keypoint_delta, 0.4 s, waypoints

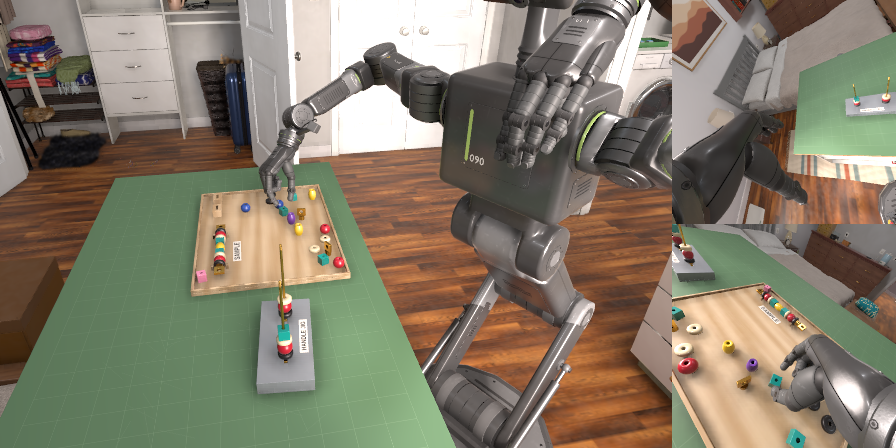R -142 590 1136, 18 95 -25, -80 0 -59, 15, tips 15 25 124, 15 68 125, 6 43 74, -10 40 66, -21 39 60. L 234 204 541, 0 100 0, 77 0 64, 96, tips 15 12 123, 21 -106 124, 4 -106 125, -13 -107 122, -28 -104 102. Base. Camera 643, 0 51 86, 100 0 0

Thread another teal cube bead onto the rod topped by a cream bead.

R499528497504501504497501498t500500500i500500500m500500500r500500499l500500500 L500500500 B500500500
